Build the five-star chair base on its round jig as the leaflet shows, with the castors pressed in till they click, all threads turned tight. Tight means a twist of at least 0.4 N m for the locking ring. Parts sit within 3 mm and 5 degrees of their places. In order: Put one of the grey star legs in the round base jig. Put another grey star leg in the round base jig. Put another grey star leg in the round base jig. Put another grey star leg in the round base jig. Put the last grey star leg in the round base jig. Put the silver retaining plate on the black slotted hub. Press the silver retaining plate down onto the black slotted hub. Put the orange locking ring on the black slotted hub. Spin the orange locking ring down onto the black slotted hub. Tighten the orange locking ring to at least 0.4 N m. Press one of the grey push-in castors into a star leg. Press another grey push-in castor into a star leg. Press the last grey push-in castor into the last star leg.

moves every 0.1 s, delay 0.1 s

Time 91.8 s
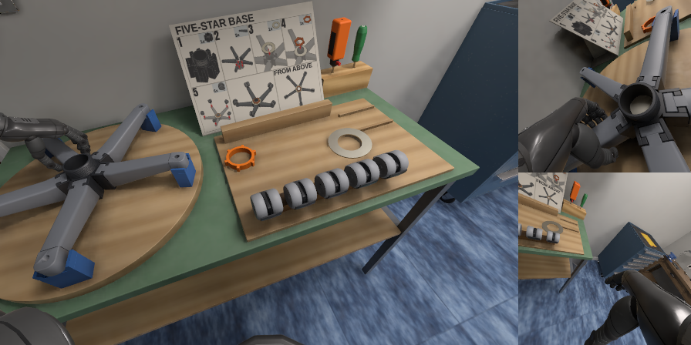C548 R609543256500600500537500593096t515488623i521606624m504606625r487607622l472604602e631546182 L378591355496600502439499421050t515486625i522421626m504421626r487420622l473418609e371568266 E522539

L501476500
L501470500
L501474500
L501483500
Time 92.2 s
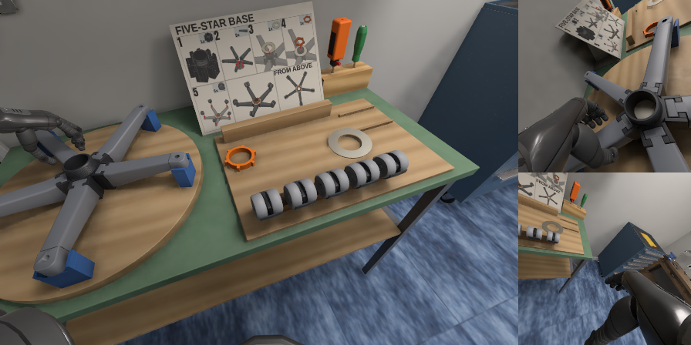C548 R609543256500600500537500593096t515488623i521606624m504606625r487607622l472604602e631546182 L378583355496600502439499421050t515486625i522421626m504421626r487420622l473418609e371565268 E522539

hold
L500498500
hold
hold
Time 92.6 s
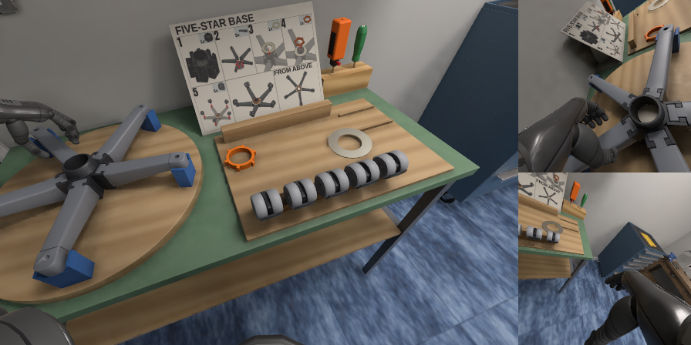C548 R609543256500600500537500593096t515488623i521606624m504606625r487607622l472604602e631546182 L378580355496600502439499421050t515486625i522421626m504421626r487420622l473418609e371564269 E522539

Lt500501500i499499500m500501500
Lt500506501i498492501m500511495r500506498l500501500
Lt500516501i496483501m501526480r501523488l502517498
Lt500522499i495481499m502532461r502539465l506538483
Lt501520497i496483497m502522457r502531454l506541460
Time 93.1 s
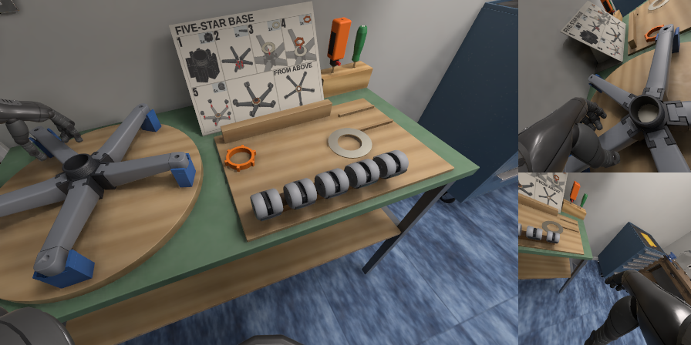C548 R609543256500600500537500593096t515488623i521606624m504606625r487607622l472604602e631546182 L378580355496600502439499421060t515500626i518404627m505447605r488445608l476438606e371564269 E522539

Lm501510471r501515460l503524457
Ll500505472
Lm500501496r501500493l500498488
Lr501500498
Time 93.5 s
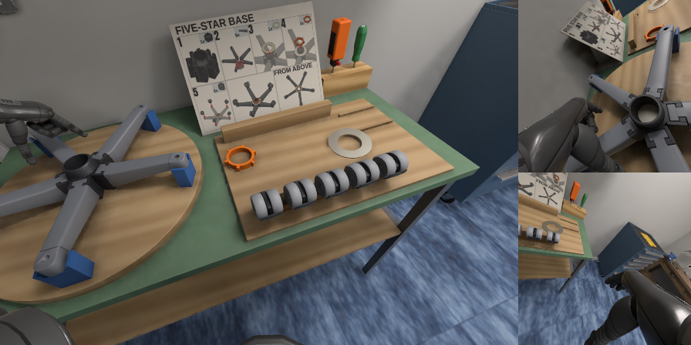C548 R609543256500600500537500593096t515488623i521606624m504606625r487607622l472604602e631546182 L378580355496600502439499421071t515512623i516395624m506457576r490460568l478461563e371564269 E522539

Lr501500498
Ll501500498
Lr500500499
L502492500t500489502i500505502
L504479501t500484501i500511501
L517474503500498500500t499484497i499511501
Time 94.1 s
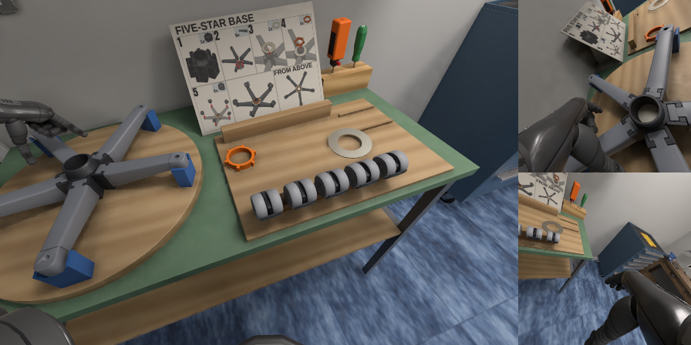C548 R609543256500600500537500593096t515488623i521606624m504606625r487607622l472604602e631546182 L378578355496600502439499421065t516507624i516397625m506457575r490460566l479461560e371563270 E522539

L538483506501497499500t499488492i499512497
L556495508501495499500t500488484i499512489e501500503
L563502509501495499500t501490486i501513483e501499504
L564503509501495499500t501490490i501510486e502495509
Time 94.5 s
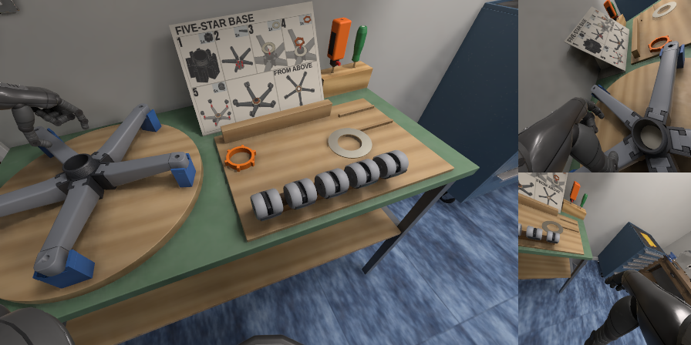C548 R609543256500600500537500593096t515488623i521606624m504606625r487607622l472604602e631546182 L393573357497600503443500418036t516488613i515416619m506457575r490460566l479461560e371561272 E522539

L563505509501495498500t500496496i501508492
L563505509501494498500t501497499i501504498
L562505509501495498500t500499500i500501500
L563505509501495498500t500496499i500503499m500500499r500500499l500500499
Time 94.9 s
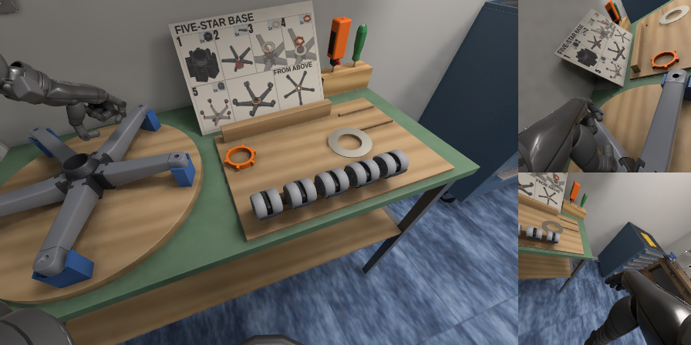C548 R609543256500600500537500593096t515488623i521606624m504606625r487607622l472604602e631546182 L417575361498600503449502414025t516481607i516426607m506457575r490460566l479461560e372556277 E522539

L563505509502495498500t500499500i500501500m500499500r499500500l499500500
L564504508502494498500t500498499i500504499m500500499l500500499
L562504508502495498500t501495499i501507498m500500497r500499498l500500498
L563504509501495498500t500501500i500499500m500500501r500500501l501500500e522470534
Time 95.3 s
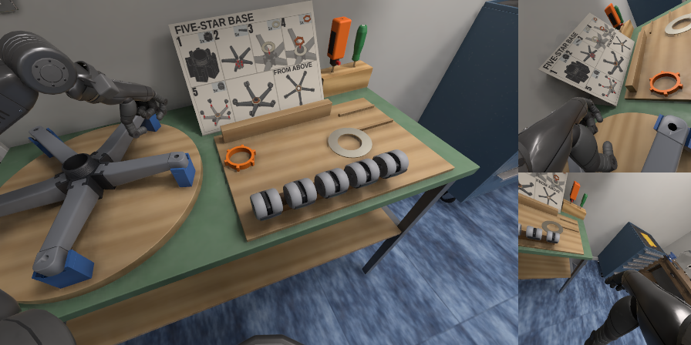C548 R609543256500600500537500593096t515488623i521606624m504606625r487607622l472604602e631546182 L441577364500600505455504411021t516479606i517428607m506456574r490460566l478461559e377547288 E522539

L562505509501495498500t500502501m500500501r500500501e527468537
L562504509501494498500
L562505509502494498500
L562504509502494498500
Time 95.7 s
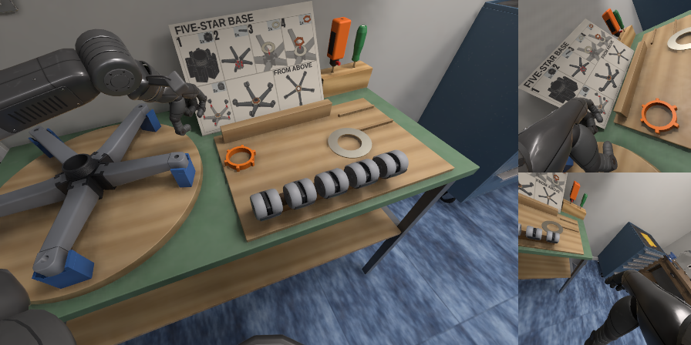C548 R609543256500600500537500593096t515488623i521606624m504606625r487607622l472604602e631546182 L465579367501600506461506408023t516480607i517427607m506457574r490460566l479461559e389535302 E522539

L563504509502495498500e548475537
L563504508501495498500e553477535
L562504508501495498500
L562504508501494498500
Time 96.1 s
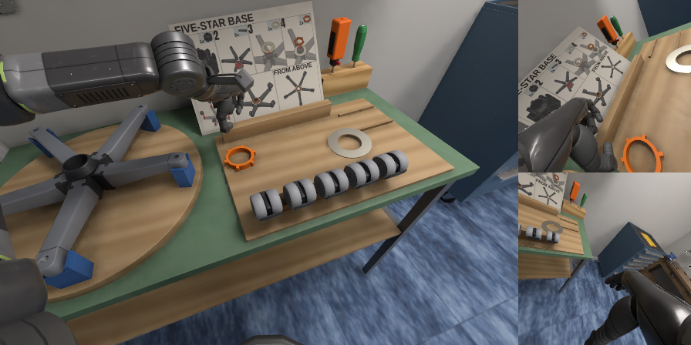C548 R609543256500600500537500593096t515488623i521606624m504606625r487607622l472604602e630546182 L489581371503600508468508406023t516480607i517426607m506457574r490460566l479461559e409527316 E522539

L562504509502494498500
L562504509502495499500
L561504508502495499500e563496517
L561504508502495498500e564497513
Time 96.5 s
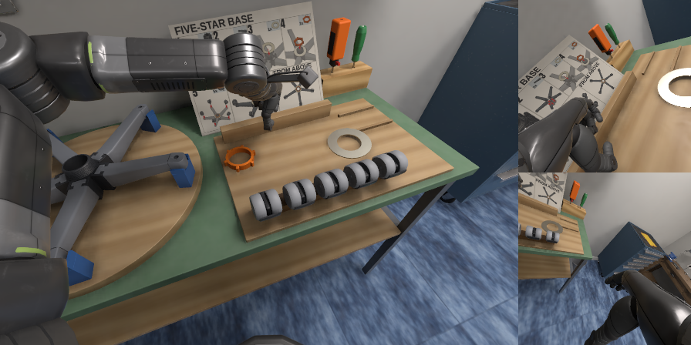C548 R609543256500600500537500593096t515488623i521606624m504606625r487607622l472604602e630546182 L513583374504600509475510404023t516480607i517426607m506457574r490460566l479461559e432526325 E522539

L561503508502495498500
L560504508502495498500
L561503508502494498500
L561505508502494498500e568512495
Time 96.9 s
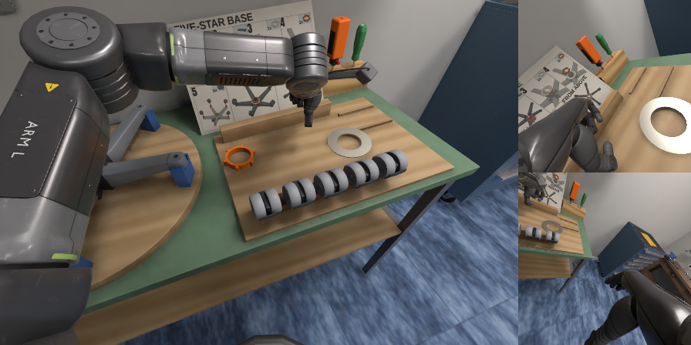C548 R609543256500600500537500593096t515488623i521606624m504606625r487607622l472604602e630546182 L534585377505599511481512403023t516480607i517426607m506457574r490460566l479461559e450526327 E522539

L559507509502495498500e570516491
L547513507501496499500e556519489
L526521504501498499500e534519494
L507520502
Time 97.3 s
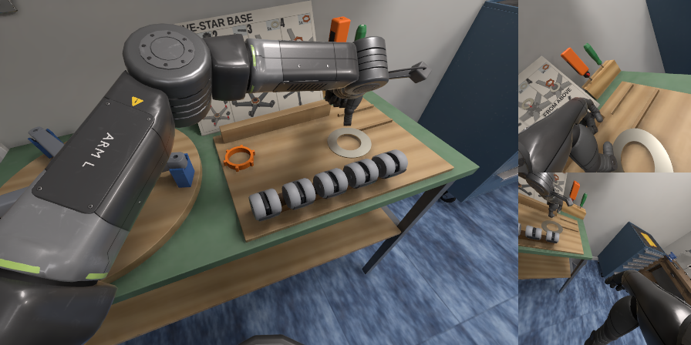C548 R609543256500600500537500593096t515488623i521606624m504606625r487607622l472604602e630546182 L558589380505599512488513402023t516480607i517426607m506457574r490460566l479461559e478534323 E522539

hold
L498502500
hold
hold
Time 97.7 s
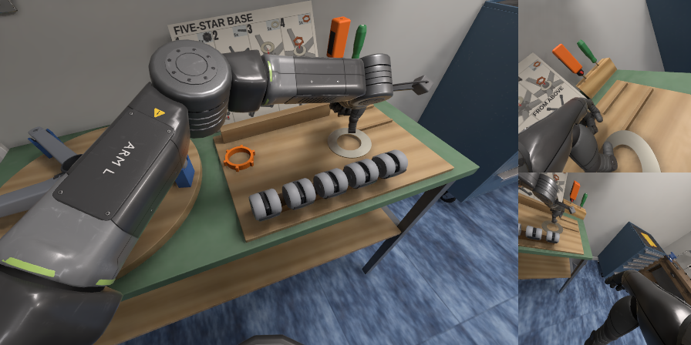C548 R609543256500600500537500593096t515488623i521606624m504606625r487607622l472604602e630546182 L559594380506599513488514402023t516480607i517426607m506457574r490460566l479461559e478536323 E522539

hold
hold
L497499499
L496499499
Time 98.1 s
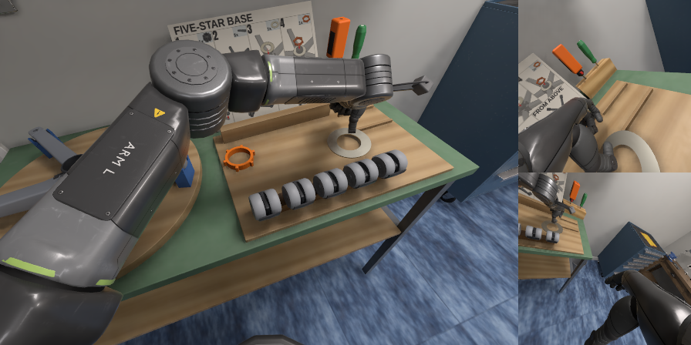C548 R609543256500600500537500593096t515488623i521606624m504606625r487607622l472604602e630546182 L559594380506599513488514402023t516480607i517426607m506457574r490460566l479461559e478536324 E522539

hold
hold
hold
L498508499
L498517498
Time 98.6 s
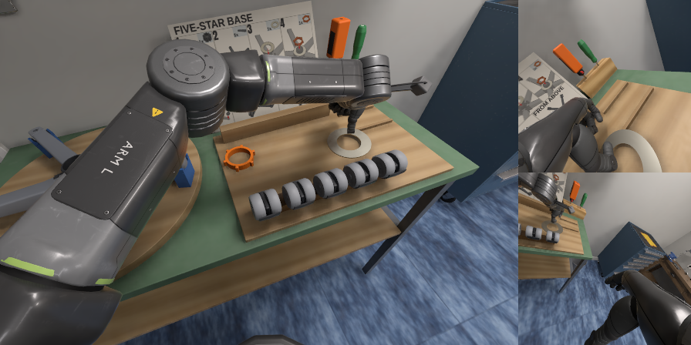C548 R609543256500600500537500593096t515488623i521606624m504606625r487607622l472604602e630546182 L558594380506599513488514402023t516480607i517426607m506457574r490460566l479461559e477536324 E522539

L498523498
L499520499
L499512499
hold
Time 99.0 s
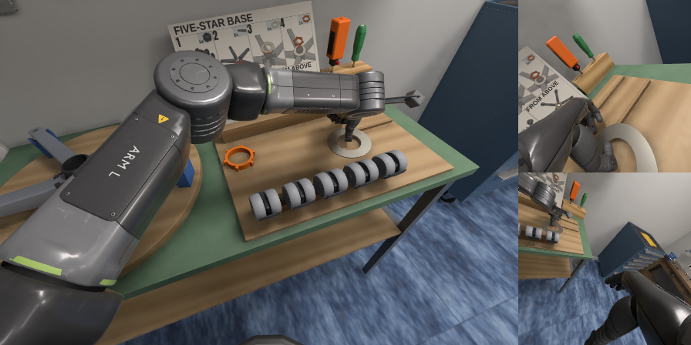C548 R609543256500600500537500593096t515488623i521606624m504606625r487607622l472604602e630546182 L558602380506599513488514402023t516480607i517426607m506457574r490460566l479461559e478540324 E522539

hold
hold
L499501499500499500500
L500503499
hold
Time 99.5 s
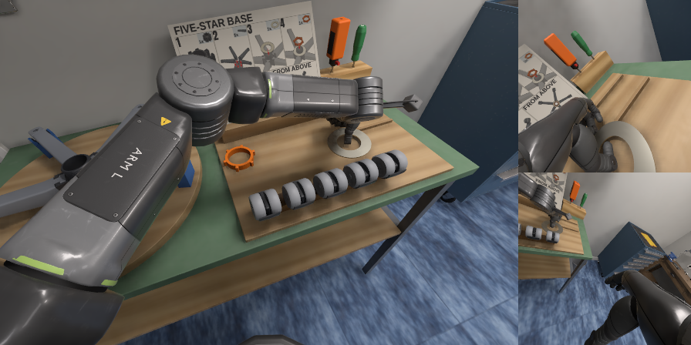C548 R609543256500600500537500593096t515488623i521606624m504606625r487607622l472604602e630546182 L558603380506599513489514402023t516480607i517426607m506457574r490460566l479461559e478541324 E522539

L500500499500500501500
hold
hold
hold
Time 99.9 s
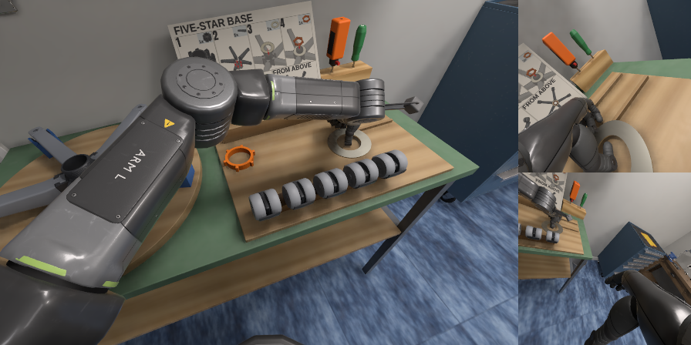C548 R609543256500600500537500593096t515488623i521606624m504606625r487607622l472604602e630546182 L558604380505599513489514402023t516480607i517426607m506457574r490460566l479461559e479541324 E522539

Lt501495500i500504501
hold
Li501505500
Lt500498500i501505500
Lt500498500i501505500
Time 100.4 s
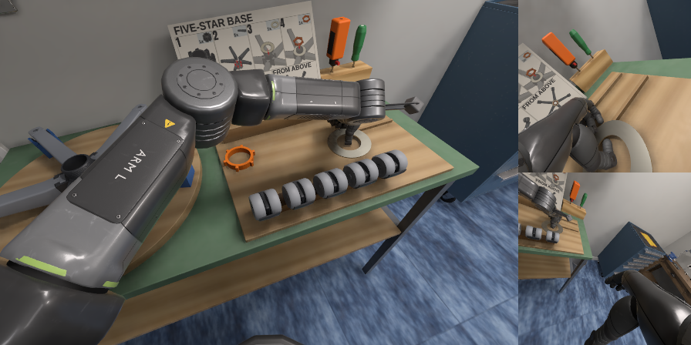C548 R609543256500600500537500593096t515488623i521606624m504606625r487607622l472604602e630546182 L558604380505599513489513402017t517475607i517430608m506457574r490460566l479461559e479541324 E522539

Li500505500
Lt500498500i500503500
Lt501497500i500500499
Lt500498499i500504498
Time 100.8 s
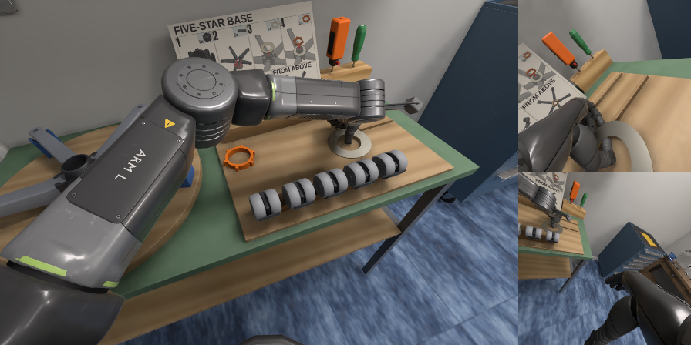C548 R609543256500600500537500593096t515488623i521606624m504606625r487607622l472604602e630546182 L558604380505599513489514402012t517473607i518435608m506457574r490460566l479461559e479541324 E522539

Lt501491496i502511495m500500498r500500497l500500498
Lt501485493i503517492m500500497
Lt502482492i504518491m500500497r500500497l501500497
Lt502482492i504518491m500500497r500500497
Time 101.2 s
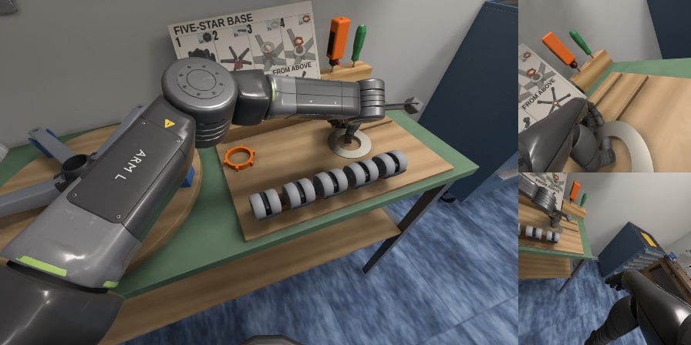C548 R609543256500600500537500593096t515488623i521606624m504606625r487607622l472604602e630546182 L558604380505599513489514402009t517471606i518437607m506457572r490460564l479461557e479541324 E522539

Lt502481492m500500497r500500497l501499498
Lm500500497r500500497l500500498
Lt502482491i504518490m500500497r500500497l500500498
hold
Lm500500497r500499497l500499498
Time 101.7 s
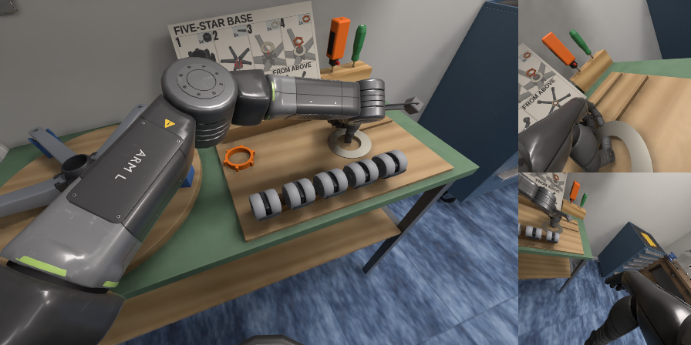C548 R609543256500600500537500593096t515488623i521606624m504606625r487607622l472604602e630546182 L558604380505599513489514402009t517471606i518437608m506457567r490460560l479461554e479541324 E522539

hold
hold
Lm500499498r500499499l500499499
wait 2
L499498500m500499499r500499499l500499499
L499494500
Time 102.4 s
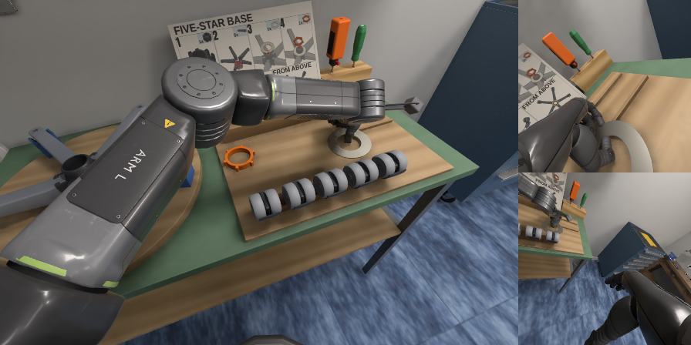C548 R609543256500600500537500593096t515488623i521606624m504606625r487607622l472604602e630546182 L558604380505599513489514402009t517470606i518437608m506455563r490458557l478459552e479541324 E522539

L499489500
L499483499
L498479499
L498475499e499487498
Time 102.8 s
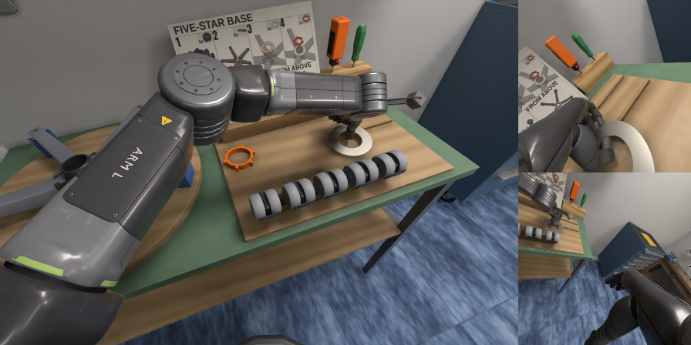C548 R609543256500600500537500593096t515488623i521606624m504606625r487607622l472604602e630546182 L558600380505599513489514402010t517471607i518437608m506455563r490458556l478458551e479539324 E522539

L498474499e500485497
L499480499
L499490499499500500500
hold
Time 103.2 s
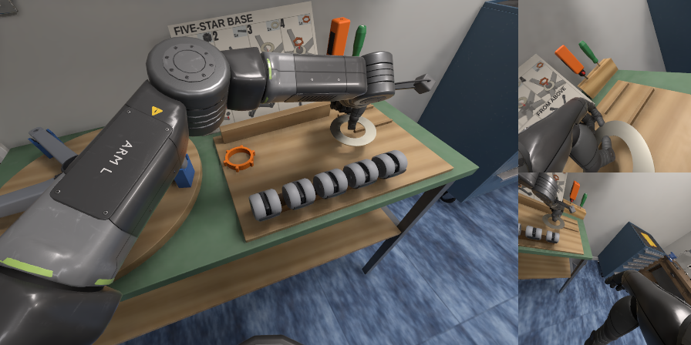C548 R609543256500600500537500593096t515488623i521606624m504606625r487607622l472604602e630546182 L558592380505599513489514402010t517471607i518437608m506455563r490458556l478458551e478534323 E522539

hold
hold
B498500504
B494501516
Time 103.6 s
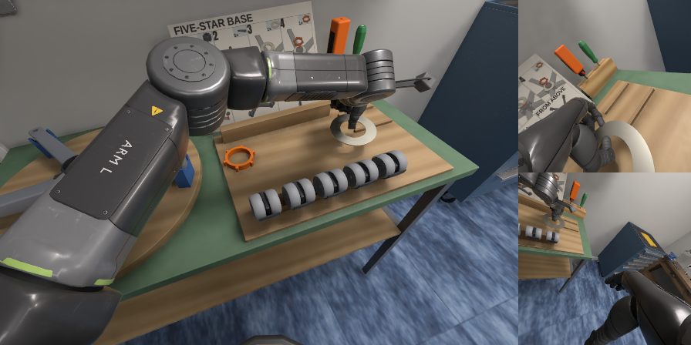C548 R609543256500600500537500593096t515488623i521606624m504606625r487607622l472604602e630546182 L558592380505599513489513401010t517471607i518437608m506455563r490458556l478458551e478534323 E522539

B487501534
L497497499500500499500 B480502550
B475502562
B472503569
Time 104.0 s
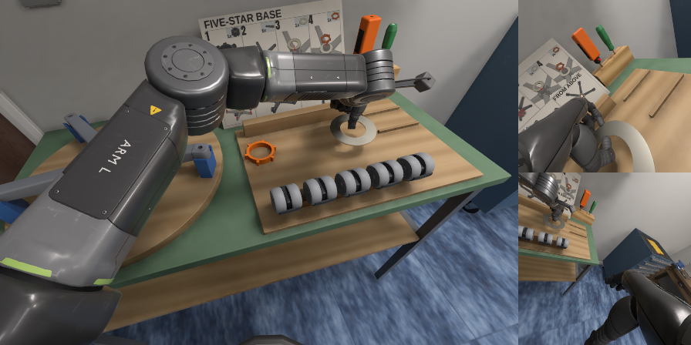C548 R608543256500600500537500593096t515488623i521606624m504606625r487607622l472604602e629546179 L558592379505599513489513401010t517471607i518437608m506455563r490458556l478458551e480534324 E522539

B473502569
B475502564
L501500500 B479502555
B485502539
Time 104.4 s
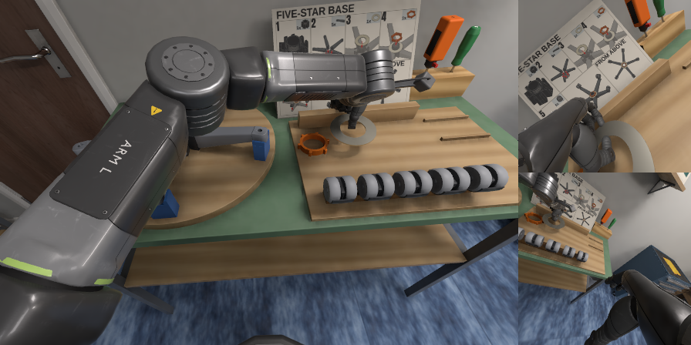C548 R609543256500600500537500593096t515488623i521606624m504606625r487607622l472604602e630546182 L558592380505599513489513401010t517471607i518437608m506455563r490458556l478458551e478535324 E522539

B491501521
hold
hold
hold
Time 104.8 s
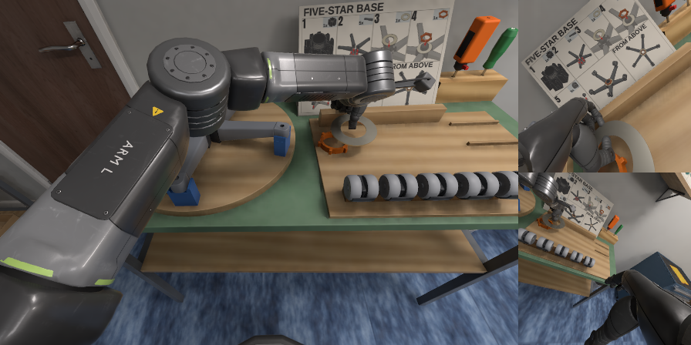C548 R609543256500600500537500593096t515488623i521606624m504606625r487607622l472604602e630546182 L558592380505599513489513401010t517471607i518437608m506455563r490458556l478458551e478535324 E522539

hold
hold
L498485499
R499499499 L497472499
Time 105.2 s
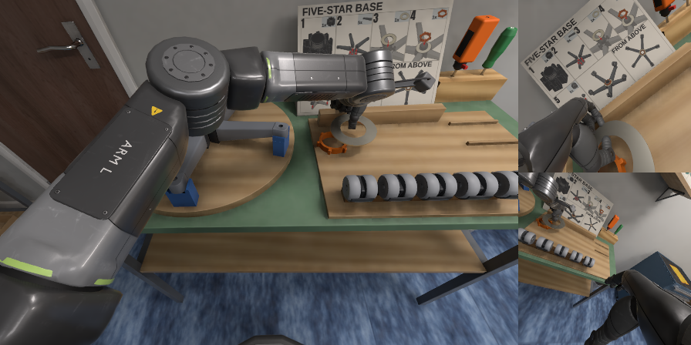C548 R609543256500600500537500593096t515488623i521606624m504606625r487607622l472604602e630546182 L558591380505599513489513401010t517471607i518437608m506455563r490458556l478458551e478534323 E522539

L490458501
L478457502
L461467505500500500500e463478504
L448482506501500501500e452483506
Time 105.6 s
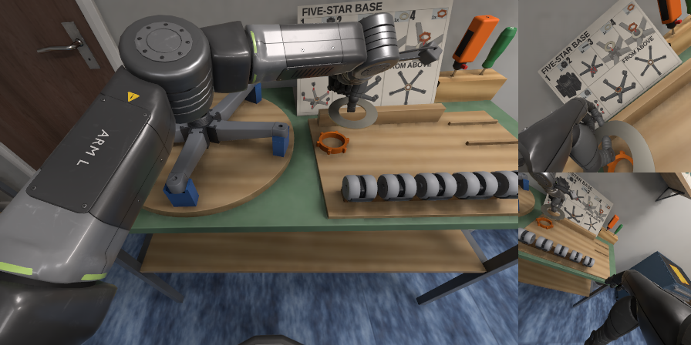C548 R609543256500600500537500593096t515488623i521606624m504606625r487607622l472604602e630546182 L551577381505599513489514402010t517471607i518437608m506455562r490458556l478458551e470527324 E522539

L439492508e445488506
L439494508e445494505
L440494508500500501500e445496500
L440496507501500501500e447496497
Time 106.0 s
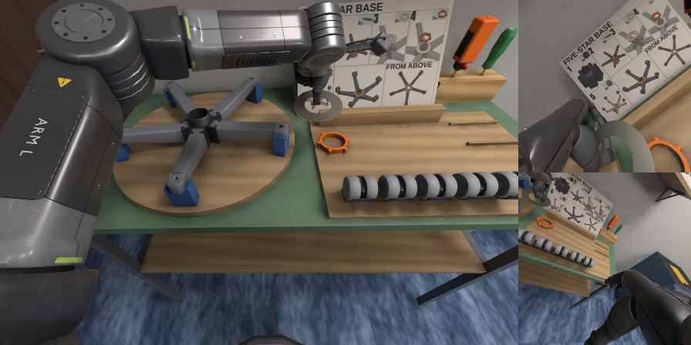C548 R609543256500600500537500593096t515488623i521606624m504606625r487607622l472604602e630546182 L532575384505599514489515402010t517471607i518437608m506455562r490458556l478458551e454524326 E522539

L441495507
L441494508501500501500
L440495508
L440495508e451505487
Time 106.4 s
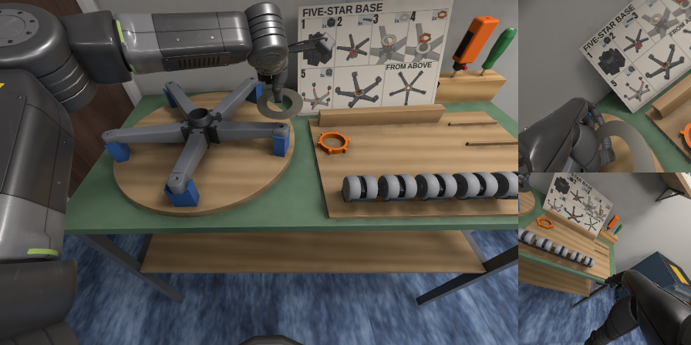C548 R609543256500600500537500593096t515488623i521606624m504606625r487607622l472604602e630546182 L509574387503599516489516402010t517471607i518437608m506455562r490458556l478458551e434523324 E522539

L440495508501500500500e453506485
L441495507501500501500e456506483
L441495507e458509482
L440495507500500501500e460509480
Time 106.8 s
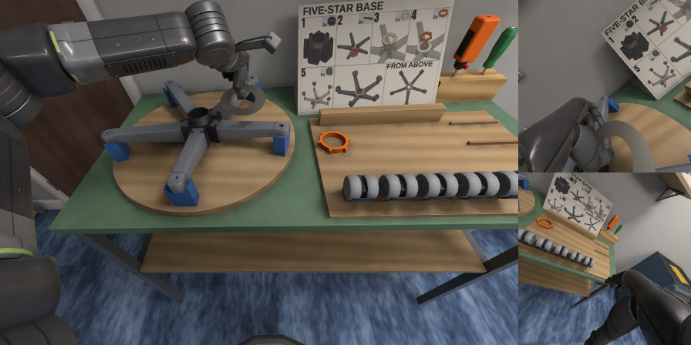C548 R609543256500600500537500593096t515488623i521606624m504606625r487607622l472604602e630546182 L487572390503598518488518402010t517471607i518437608m506455562r490458556l478458551e415525319 E522539

L441495508501500501500e462511479
L443495507e467511480
L454496506e474510483
L465496504
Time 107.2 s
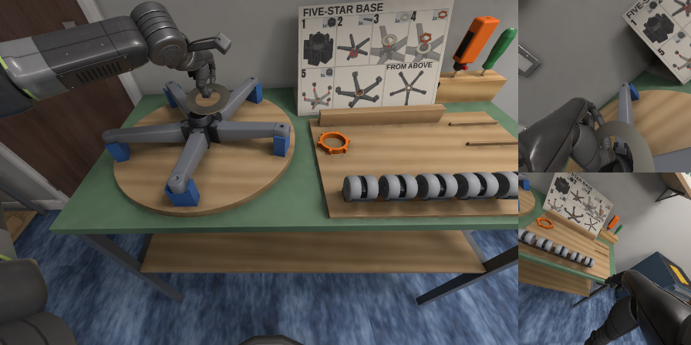C548 R609543256500600500537500593096t515488623i521606624m504606625r487607622l472604602e631546182 L463571394502598519488519402010t517471607i518437608m506455562r490458556l478458551e398531310 E522539

L482497502
hold
Lt502481489r499499499
hold
